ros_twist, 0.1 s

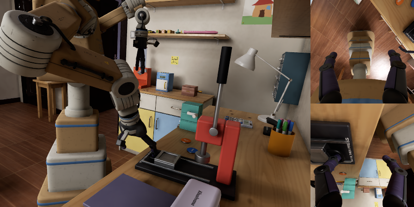R 231 -359 790, 28 36 -89, -78 62 0, 104, tips 0 -60 146, 0 60 147. L 282 -33 1046, 0 0 -100, 0 -100 0, 126, tips 0 75 146, 0 -74 147. Camera 100 -977 1116, 27 93 -24, 96 -26 7

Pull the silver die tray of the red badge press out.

right_twist: {linear: {x: -0.005, y: 0.003, z: 0.001}, angular: {x: 0.00, y: 0.00, z: 0.00}}
right_gripper: {position: 0.090}
right_thumb: {thumb_x: 0.000, thumb_y: 0.000, thumb_z: 0.000}
right_index: {index_x: 0.000, index_y: 0.000, index_z: 0.000}
left_twist: {linear: {x: 0.000, y: 0.000, z: 0.000}, angular: {x: 0.00, y: 0.00, z: 0.00}}
left_gripper: {position: 0.126}
left_thumb: {thumb_x: 0.000, thumb_y: 0.000, thumb_z: 0.000}
left_index: {index_x: 0.000, index_y: 0.000, index_z: 0.000}
